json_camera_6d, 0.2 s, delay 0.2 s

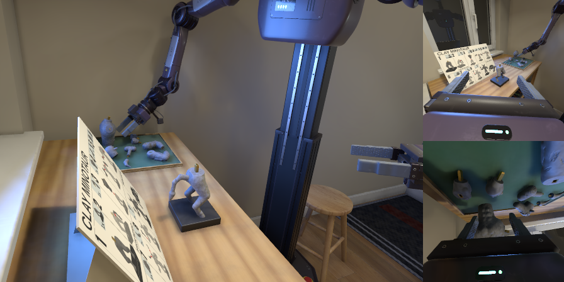R -367 -41 1164, -66 72 -22, 55 26 -79, 70. L 282 31 533, -93 -9 35, 36 -19 91, 110. Base. Camera 474, 8 -93 -36
{"right": {"position": [-0.367, -0.041, 1.164], "rotation": [0.514, 0.642, 0.569, 0.552, 0.261, -0.792], "gripper": 0.070}, "left": {"position": [0.282, 0.031, 0.533], "rotation": [0.017, -0.977, -0.210, 0.357, -0.191, 0.915], "gripper": 0.110}, "base": [0.000, 0.000, 0.000]}

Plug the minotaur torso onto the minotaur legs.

{"right": {"position": [-0.401, -0.029, 1.179], "rotation": [0.465, 0.624, 0.628, 0.569, 0.333, -0.752], "gripper": 0.070}, "left": {"position": [0.282, 0.031, 0.533], "rotation": [0.017, -0.978, -0.210, 0.356, -0.190, 0.915], "gripper": 0.110}, "base": [0.000, 0.000, 0.000]}
